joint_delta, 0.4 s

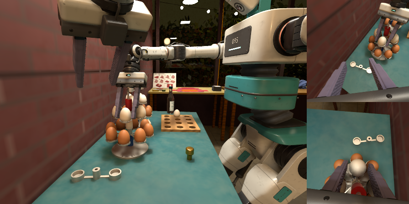R joints 88 -4 -93 45 -77 65 -31, 592 120 166, 9 41 -91, 98 -22 0, 53. L joints 88 61 -73 66 -61 76 -54, 608 347 316, 38 -60 -71, -84 -54 0, 59. Torso joints 291. Base. Camera 483 698 339, 1 -98 -21, -100 0 -1

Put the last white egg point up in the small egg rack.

R544499520495518549496500 B500500500
